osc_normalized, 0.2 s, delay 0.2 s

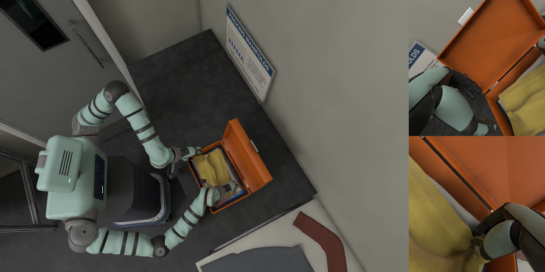R 686 -80 56, 14 4 -99, 94 30 15, 0, tips 8 40 101, 16 46 104, 2 48 105. L 530 52 225, 13 5 -99, -92 -36 -14, 44, tips 12 -11 104, 18 -68 105, 3 -68 105. Base. Camera 627 -246 1319, -3 33 -94, 99 -10 -7

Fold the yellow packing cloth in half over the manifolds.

[0.022, 0.008, 0.024, 0.012, -0.063, 0.028, 1.00, 0.000, 0.000, 0.000, 0.000, 0.000, 0.000, 0.000, 0.000, 0.000, 0.000, 0.000, 0.000, 0.000, 0.000, 0.000, -0.09, 0.000, 0.000, 0.000, 0.000, 0.000, 0.000, 0.000, 0.000, 0.000, 0.000, 0.000, 0.000]
